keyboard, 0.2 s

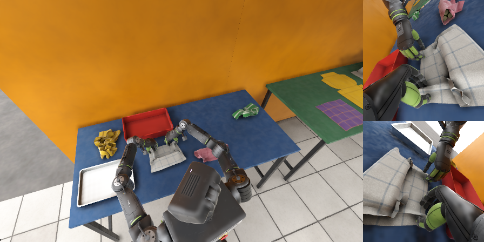R -93 1094 747, -1 100 -1, -99 -1 -14, 28, tips 15 20 124, 21 64 125, 4 62 125, -13 60 122, -28 63 109. L -229 1094 691, 0 100 0, -77 0 -64, 24, tips 14 -24 125, 21 -64 125, 4 -63 125, -12 -60 122, -28 -63 109. Base. Camera 1909, -1 74 67, 100 2 0

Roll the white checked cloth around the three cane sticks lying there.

R> a3 f1 s1 x3 index 0 -2 0 middle 0 -3 0 ring 0 -3 0 little 0 -3 0 L> d2 w2 x10 thumb 0 -3 0 index 0 2 0 middle 0 3 0 ring 0 4 0 little 0 3 0
